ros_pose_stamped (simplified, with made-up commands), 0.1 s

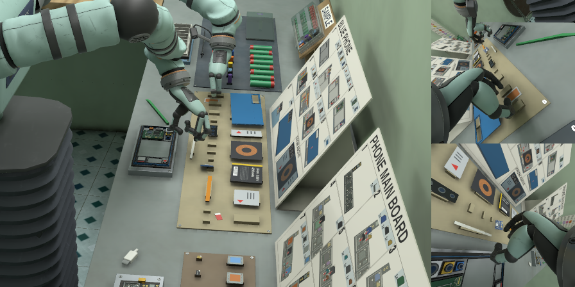R 459 -8 50, -17 -27 -95, 85 -53 0, 18, tips 14 18 90, 14 61 91, 5 36 62. L 509 266 22, -1 0 -100, -1 100 0, 14, tips 14 -21 91, 14 -58 91, 5 -37 62. Base. Camera 530 -1356 853, -1 86 -52, 100 4 5
right_pose: {position: {x: 0.4592, y: -0.0084, z: 0.0498}, orientation: {x: 0.865, y: 0.476, z: -0.139, w: 0.078}}
right_gripper: {position: 0.0185}
right_thumb: {thumb_x: 0.0137, thumb_y: 0.0177, thumb_z: 0.0903}
right_index: {index_x: 0.0138, index_y: 0.0613, index_z: 0.0912}
right_middle: {middle_x: 0.0053, middle_y: 0.0363, middle_z: 0.0625}
left_pose: {position: {x: 0.5093, y: 0.2658, z: 0.0216}, orientation: {x: 0.004, y: -1.000, z: 0.002, w: 0.003}}
left_gripper: {position: 0.0139}
left_thumb: {thumb_x: 0.0138, thumb_y: -0.0209, thumb_z: 0.0908}
left_index: {index_x: 0.0142, index_y: -0.0583, index_z: 0.0914}
left_middle: {middle_x: 0.0052, middle_y: -0.0366, middle_z: 0.0623}
base: {forward: 0.0000, left: 0.0000, turn_left: 0.000}

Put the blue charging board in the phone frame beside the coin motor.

right_pose: {position: {x: 0.4779, y: -0.0218, z: 0.0447}, orientation: {x: 0.794, y: 0.573, z: -0.161, w: 0.125}}
right_gripper: {position: 0.0191}
right_thumb: {thumb_x: 0.0143, thumb_y: 0.0176, thumb_z: 0.0903}
right_index: {index_x: 0.0137, index_y: 0.0606, index_z: 0.0912}
right_middle: {middle_x: 0.0053, middle_y: 0.0363, middle_z: 0.0628}
left_pose: {position: {x: 0.5090, y: 0.2644, z: 0.0198}, orientation: {x: -0.018, y: -1.000, z: 0.002, w: 0.004}}
left_gripper: {position: 0.0137}
left_thumb: {thumb_x: 0.0138, thumb_y: -0.0212, thumb_z: 0.0902}
left_index: {index_x: 0.0143, index_y: -0.0579, index_z: 0.0916}
left_middle: {middle_x: 0.0051, middle_y: -0.0366, middle_z: 0.0625}
